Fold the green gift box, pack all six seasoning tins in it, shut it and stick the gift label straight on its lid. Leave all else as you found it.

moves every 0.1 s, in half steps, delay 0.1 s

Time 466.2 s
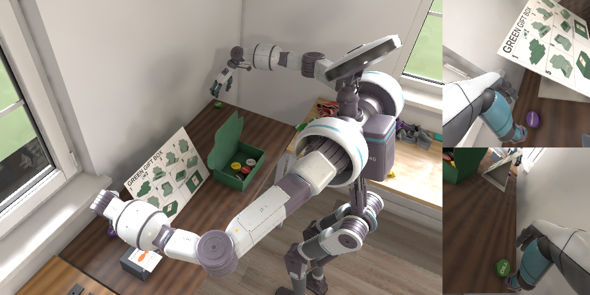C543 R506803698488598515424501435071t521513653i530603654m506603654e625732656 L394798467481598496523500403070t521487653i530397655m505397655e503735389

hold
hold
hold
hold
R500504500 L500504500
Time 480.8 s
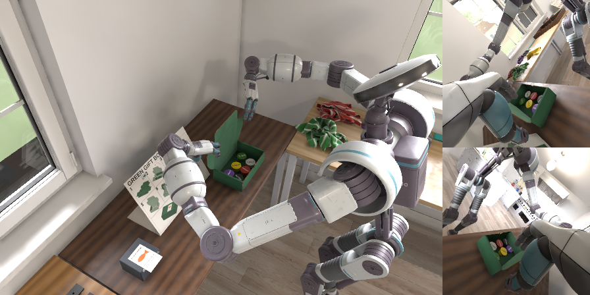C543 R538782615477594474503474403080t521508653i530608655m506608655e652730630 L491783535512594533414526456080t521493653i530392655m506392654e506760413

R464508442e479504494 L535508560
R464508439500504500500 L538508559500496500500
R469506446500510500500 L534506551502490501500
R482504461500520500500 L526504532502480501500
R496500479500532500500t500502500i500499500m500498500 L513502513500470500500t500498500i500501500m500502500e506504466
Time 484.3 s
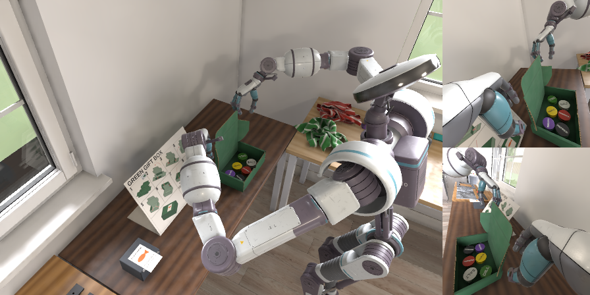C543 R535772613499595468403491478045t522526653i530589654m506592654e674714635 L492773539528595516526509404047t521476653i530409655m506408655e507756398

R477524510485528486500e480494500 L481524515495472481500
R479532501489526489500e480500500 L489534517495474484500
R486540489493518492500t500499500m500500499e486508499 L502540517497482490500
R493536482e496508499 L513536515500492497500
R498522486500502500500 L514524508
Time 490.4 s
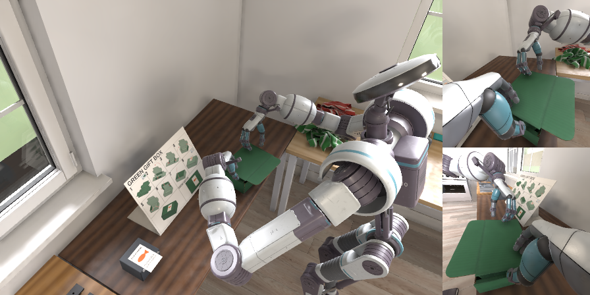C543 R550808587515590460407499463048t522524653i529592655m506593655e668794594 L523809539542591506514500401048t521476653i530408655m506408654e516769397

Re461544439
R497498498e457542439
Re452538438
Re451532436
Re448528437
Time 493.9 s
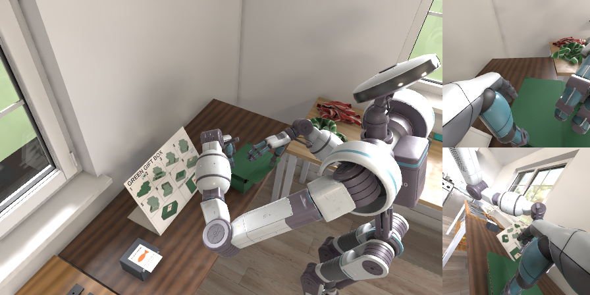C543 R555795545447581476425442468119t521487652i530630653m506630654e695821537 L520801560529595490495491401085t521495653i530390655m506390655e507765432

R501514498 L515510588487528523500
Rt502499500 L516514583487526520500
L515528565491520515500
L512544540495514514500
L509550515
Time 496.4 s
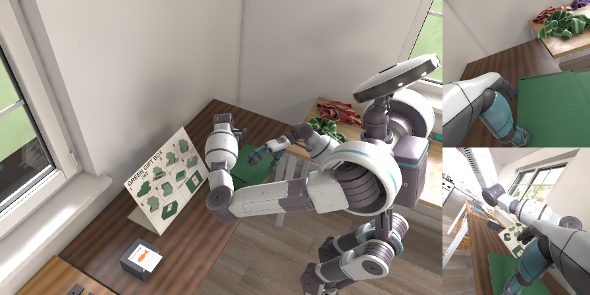C543 R556800544447581475425442468119t521487652i530630653m506630654e693822528 L525815580506597476473479406085t520495653i530390655m506389655e511766457

R503546510482498501500e531492522 L501504498501500498500
R501552508480498500500t502497499e516498499 Lt502499501
R499552507482498501500t502496499e507500488 L498504499t503499501
R499546504484498501500e503500487
R499538502t499497499 L499504502496504499500i500499500
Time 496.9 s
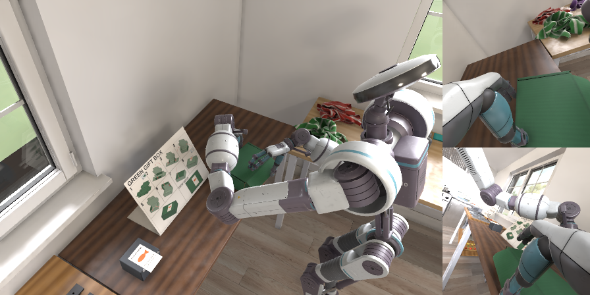C543 R557812545448577463425438475119t523487652i530630653m506630654e701820533 L526815580506597477473479406086t520496653i530390655m506389655e511766457

R498526503t496499499 L498502503492510501500t501496500i500502500m500502500
R492512507t495500500 L495500506490516503500t501491500i500506500m500503500
R490500510t495500500 L494496511490522503500t500486500i500509500m500505500
R487488513498498503500t494500500 L493498509494528501500t500503500i501499500m500498500
R485480516t494503500 L492500507500530497500
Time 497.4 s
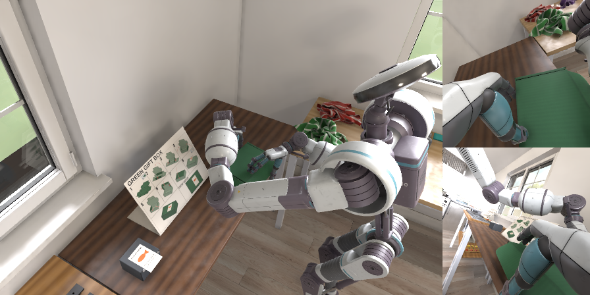C543 R556817546449576459425437478119t525483651i530630653m506630654e701820532 L525815581502595470463473411075t522487654i529392655m506392655e511763463

R485472516493498502500t492505501 L493504502506528495500
R485466519489498501500t491506501 L494508498515526491500i503501500
R484464521488496499500t490506501 L496510495518518486500e501516476
R484466521487496497500t490506501 L496512492521510483500i504504501
R484470521486498495500t490505500 L496520489521506483500
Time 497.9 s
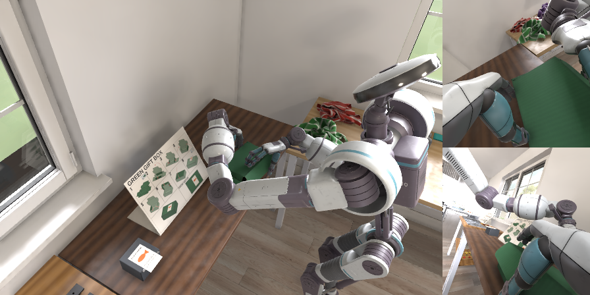C543 R553809550449571452425436484119t523485652i530630653m506630654e694821537 L523814583502598479443484419087t524496654i528387654m506389655e511764463

R484474518488498493500 L497528488519504485500t496498499i504503500
R483476519489498494500 L499534489518502486500i504503500
R483482519489498494500t494501499e471500521 L499538489514502488500t494497500
R487490513494498495500e479502514
R493494509e488500509 Lt494497501i503503500
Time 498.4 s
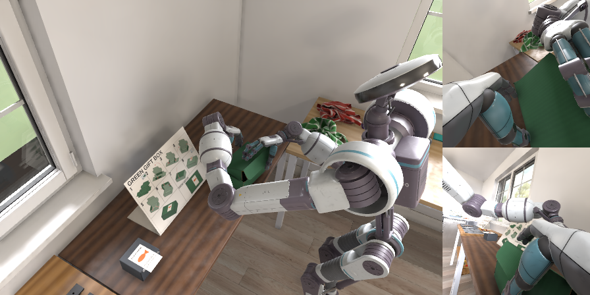C543 R550804553453568444422438491119t519489652i530630653m506630654e689820541 L522813583507599487442494419087t524496652i530389654m506389655e512766460

Rt495501499 Lt494496501
Rt498504500 Lt501499500
Rt499504501 Lt503501500
Rt500504501 Li501501501
Li501500501
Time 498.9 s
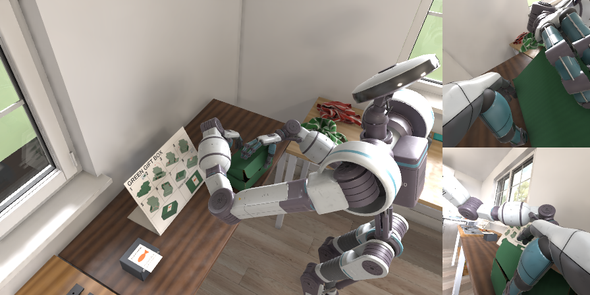C543 R549803554454568443421439491119t518490651i530630653m506630654e688821542 L522818582510599491441498419084t520494653i531391654m506389655e513769458

hold
Rt496502500 L501500498501500498500i500499500
Rt497501500
Rt498501500
Rt499501500 Li500500499
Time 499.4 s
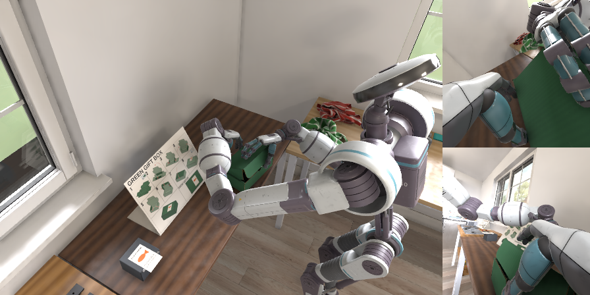C543 R549803554454568443421439491118t520492652i530630653m506630654e688820542 L522818581511599491441499419085t521494653i531390655m506389655e513769457

Rt500501500
Li500499499
Rt500501500 Li500499500
Rt499500499
hold
hold
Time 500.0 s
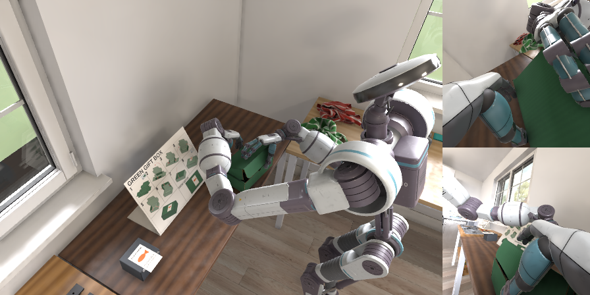C543 R549803554454568443421439490118t522492652i530630653m506630654e688820542 L522818581511599492441499419085t521495653i530390654m506389655e513769457

Rt498500500 Li500499500
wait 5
Lt501501500
Rt497500500
hold
hold
Rt497501500 Li501499501
hold
hold
Li501499500
hold
Li501499499
hold
Rt496501500
hold
hold
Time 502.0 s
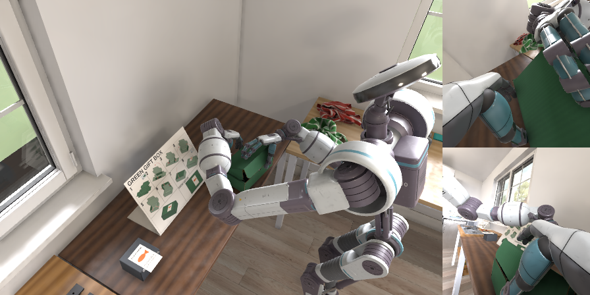C543 R549803554454568443421439491119t522491652i530630653m506630654e688820542 L522818581511599492441500419085t521495653i530389654m506389655e513769457

hold
hold
hold
Li500499500
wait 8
Lt501501499
hold
hold
Li501500500
Lt501500501
R496502499506498495500
R491504495515498487500
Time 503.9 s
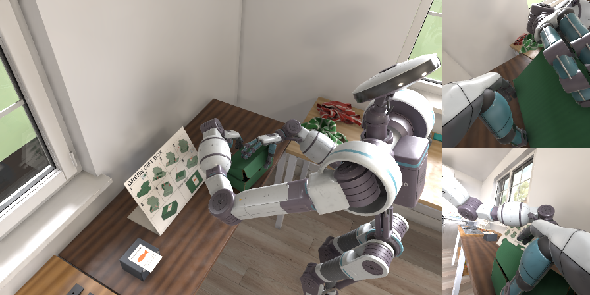C543 R549803554454569444421439490119t521491652i530630653m506630654e688820542 L522818581511599492441500419086t521495653i530390654m506389655e513769457

R489504494522496479500
R486504495523496477500
R486502495524498478500
R488504493526498477500
R485504496524496478500
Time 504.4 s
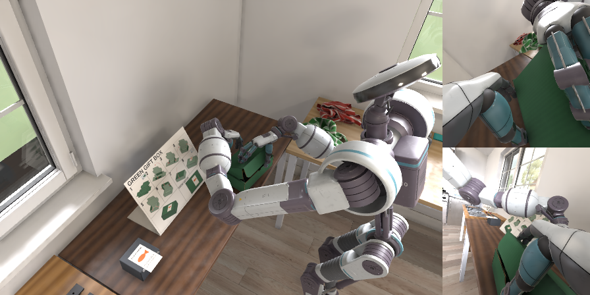C543 R547805552471587460411460478119t521489651i530633652m506631654e683817555 L522818582511599492441499419086t521495653i530390654m506389655e513769457

R482502501523496480500i500496501e453486542 Li501499501
R481498505518498483500
R483494509510498490500i500496501 Lt502499500
R485498509509498492500i500497501
R487506507513498490500i500497501
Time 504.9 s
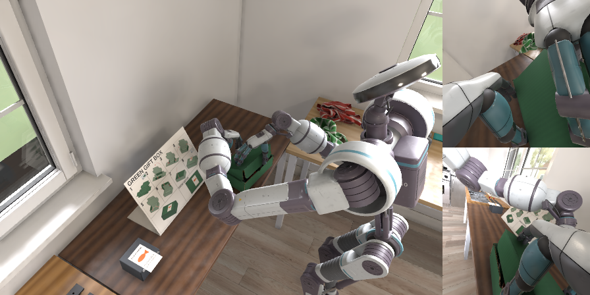C543 R543804554482594471407474473119t522489651i530630653m506631654e674814563 L522818581511599492441500419085t521495653i530389655m506389655e513769457

R490512503515498487500 Li500499499
R491514498517496485500
R494516498514496485500i499495501 Li501499499
R498518496513498487500i499493502
R503516492513496487500i499490503
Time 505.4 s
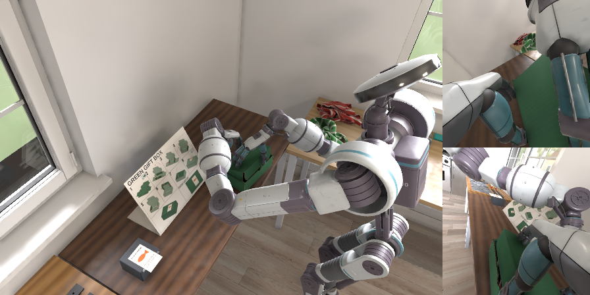C543 R542806553488597480406482471119t525488651i531630653m506631654e670813566 L522818581511599492441500419085t521495653i529390654m506389655e513769457

R507512491512496484500 Li502499500
R511510486517496485500i499490503
R515508481523496490500i500489503 Li502499500
R516508479522496492500
R515510484517498488500i500492502 Lt499500500
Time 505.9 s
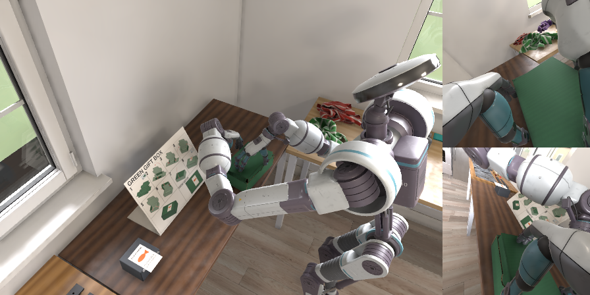C543 R546808550496600496405495469116t520490651i529621656m506631654e669812568 L522818581511599492441500419085t523495653i531389654m506389655e513769457

R510510487513498487500
R505510494511498489500t502497500i500497500 Li499501500
R502510497509498492500t503495500 Lt499500500
R501512498i501500499
R501514498i501506499
